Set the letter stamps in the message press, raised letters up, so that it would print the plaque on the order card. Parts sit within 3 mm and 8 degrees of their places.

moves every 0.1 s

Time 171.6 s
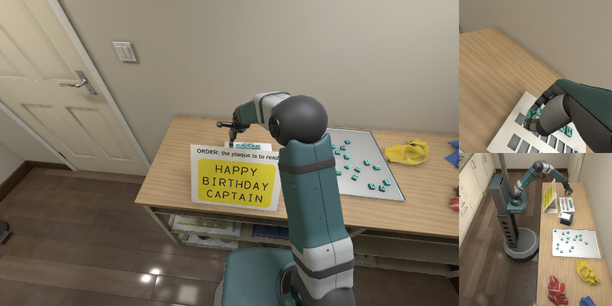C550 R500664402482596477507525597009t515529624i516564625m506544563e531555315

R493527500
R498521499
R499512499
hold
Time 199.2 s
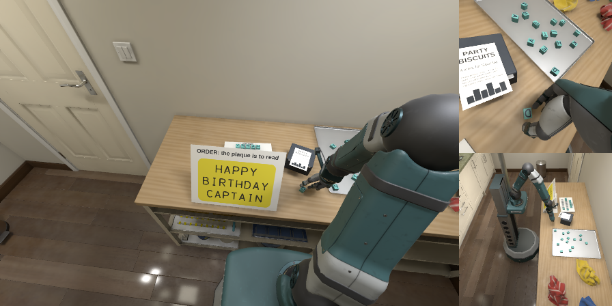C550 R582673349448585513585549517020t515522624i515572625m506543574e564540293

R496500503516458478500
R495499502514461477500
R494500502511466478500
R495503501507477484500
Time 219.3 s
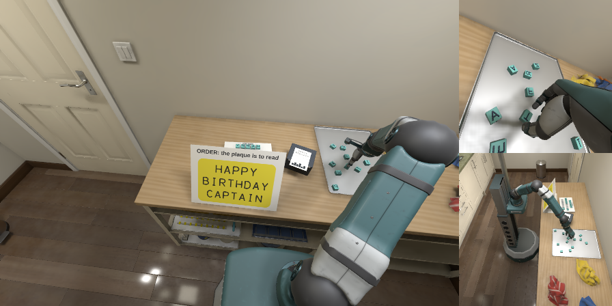C550 R643674382485598490568517571020t515523624i515571625m506544575e590564309

R500506499
R500510499
R500512499t500505500i500495500
R500510500
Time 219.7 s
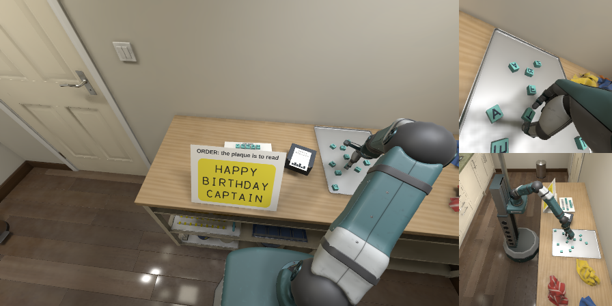C550 R643678381485598490568518571019t515523624i515570625m506544575e590566310

R500506500i500495500
R501503501t500504500i500495500
Rt500503500i500495500
R501501501t500499500i500498500
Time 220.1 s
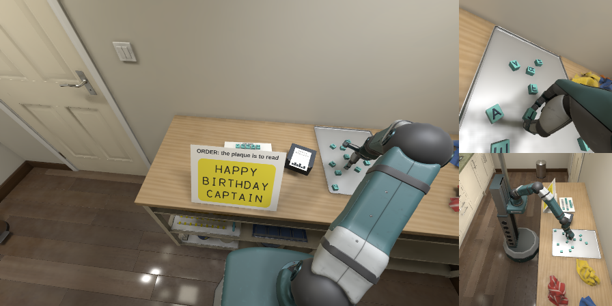C550 R644679382485598490568518571012t515528624i515565626m506544575e591567311

R500499501t500503499i500497499m500500499
R500495500t501508498i501493498m500500497
R500489500t501511497i501491497
R499481499500499500500m500500497
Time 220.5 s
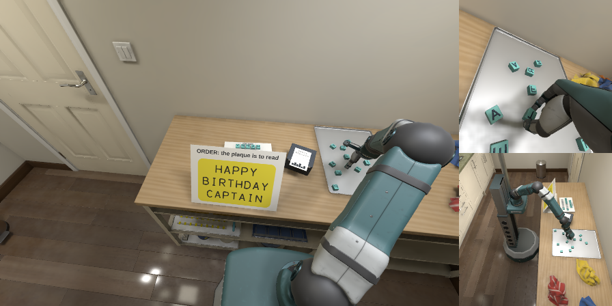C550 R644678382485598490568518571010t515529624i515564625m506544572e590566310

R498475498498496499500t500510498i501490497m500500497
R492478494493487498500m500500497
R485484488488477497500m500500497
R477488483483466496500m500500497
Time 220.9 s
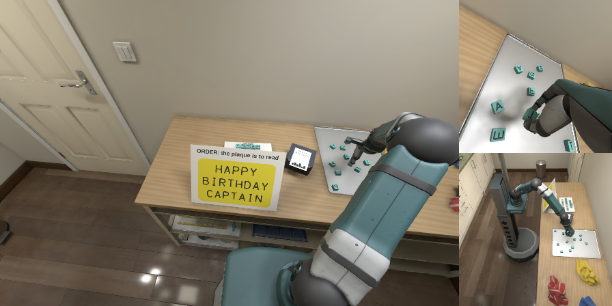C550 R641669379491597479555522580010t515529624i515564625m506544569e587561308

R472488480481458497500
R468489478480453498500m500500497
R466491478480450499500
R466493479482448500500m500500497
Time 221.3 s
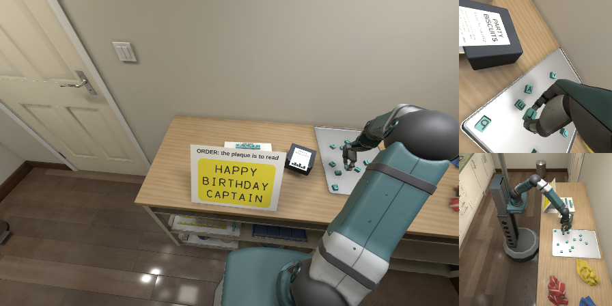C550 R629664369517588456500545589010t515529624i515564625m507544566e581556306

R465496479483448502500
R464498479484448504500
R464500480485447506500m500501498
R465502481487447507500
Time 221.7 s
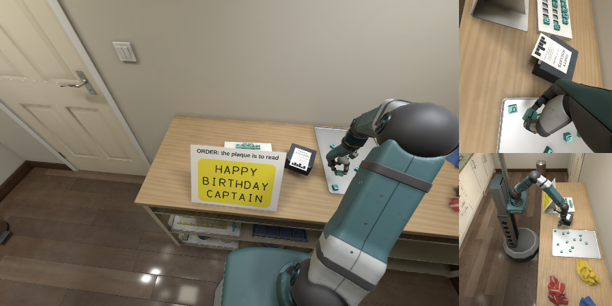C550 R616663360546580462441560554010t515529624i515564625m507545563e575552306

R465504482488447509500
R464506482488447511500
R465508484489448513500
R466510486490448514500
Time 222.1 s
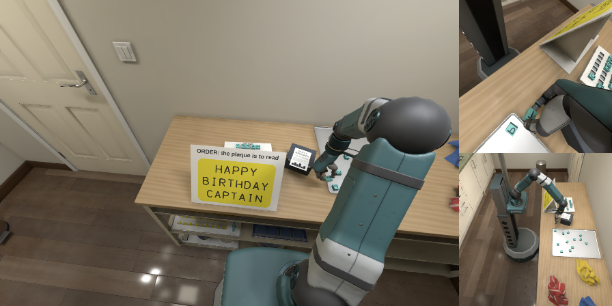C550 R602665354554584489416552487010t515529624i515564625m507545562e569549306

R467512487491449516500
R467514489492450518500
R468515492492452519500
R474515495494461517500
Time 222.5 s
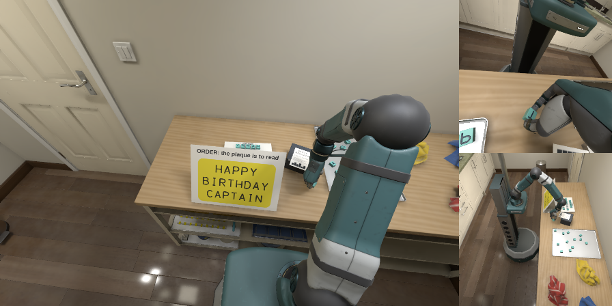C550 R587671351531595511438528427010t515529624i515564625m507545562e565551310

R482515497495472514500
R491517499497484508500
R497518499
R500514500500499501500
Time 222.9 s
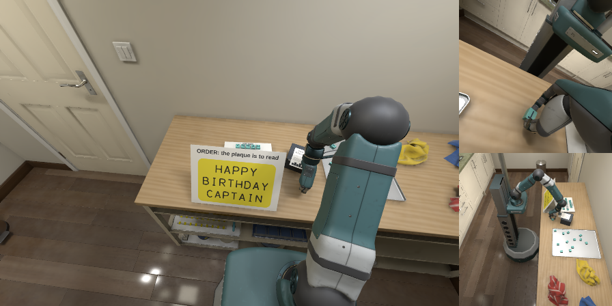C550 R581678350515598512457518411010t515529624i515564625m507545562e564555315

R501509500t501507498i501493498
Rt500502499i500498499
Rt500499500i500501500
Rt500497500i500503500
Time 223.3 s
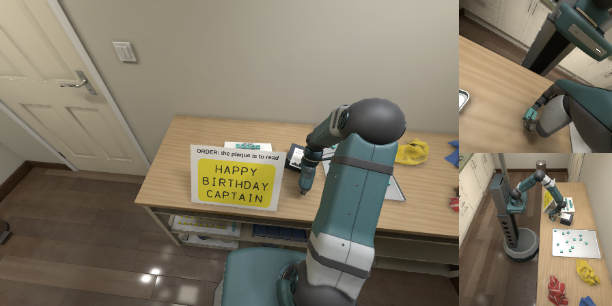C550 R581680350515598512457518411012t515528624i515565625m507545562e565557316

Rt500496500i500504500
hold
Rm500499503
Ri500501500m500498507
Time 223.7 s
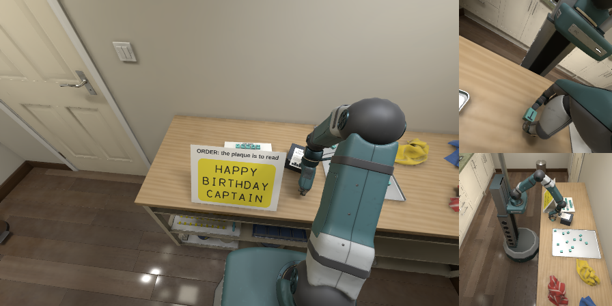C550 R581680350515598512457518411017t515525624i515568625m507545563e565557316

Ri500501500m500499508
Rm500499507
Rm500500502
Rm500500502
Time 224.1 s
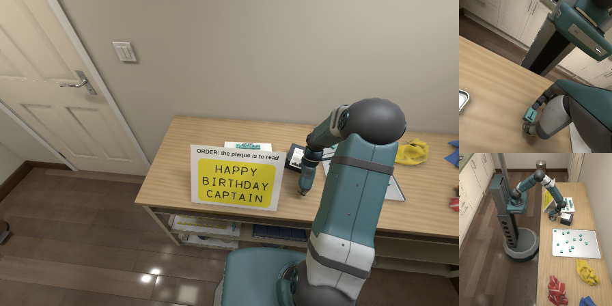C550 R581680350515598512457518411017t515524624i515570625m507543572e565557316

Rm500500502
Rt500498500i500502500
R499495500m499500502
R499490500m499500502
R500484500
R500481500501501499500
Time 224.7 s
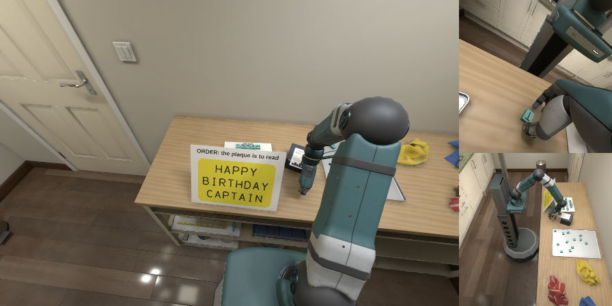C550 R581677350515598512457518411019t515523624i515572625m506543574e564555314

R499486500502507495500
R498494500504516490500
R497500500506527485500
R496501501509536482500
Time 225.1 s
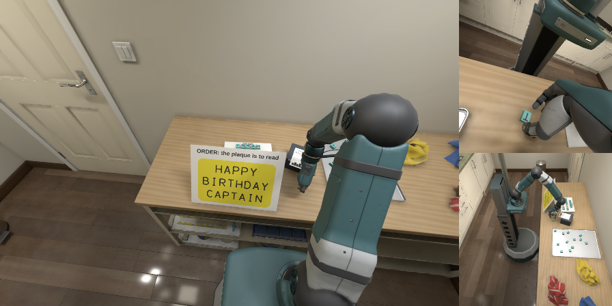C550 R581673350530594513442529424020t515523624i515572625m506543574e562550310

R496502500511542482500
R498502501512545484500
R499501502513547487500
R500501502514548489500
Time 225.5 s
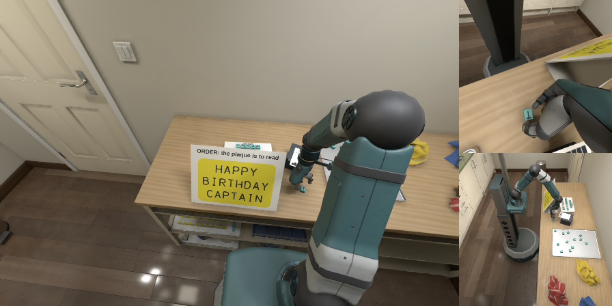C550 R580673351556583499419554476020t515523624i515572625m506543574e559547306

R501500502515549492500
R502500503515550495500
R502500503516551497500
R502499503517552500500
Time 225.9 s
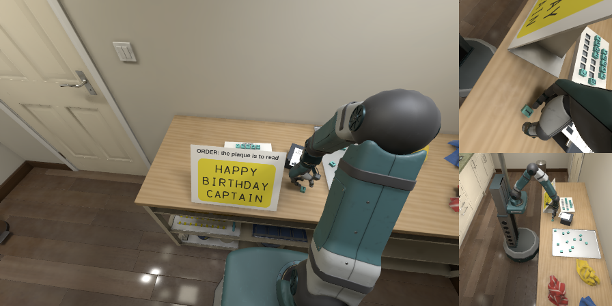C550 R581674351554581476432558545020t515523624i515572625m506543574e559544302

R502498501518552502500
R503498500519552505500
R503499500520552507500
R504499499521551510500
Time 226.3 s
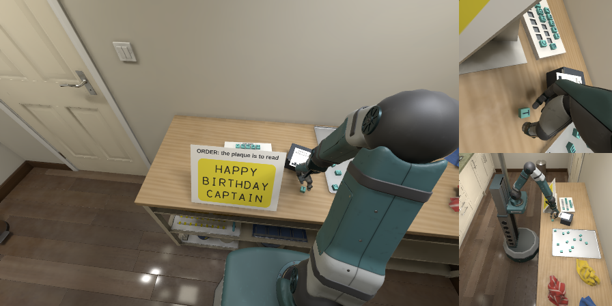C550 R581673351526591468484537592020t515523624i515572625m506543574e560541296

R504499498521547511500
R504500496520541511500
R503502497515530509500
R502505498509518506500
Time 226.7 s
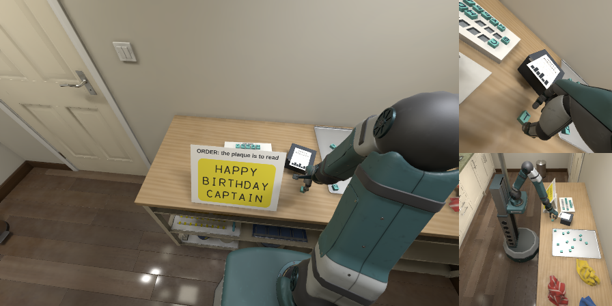C550 R581674351497599488536513593020t515523624i515572625m506543574e561539293

R501512499
R500517499501502501500t501504500i500495500
R500515500i500491500
R501510500i500496500
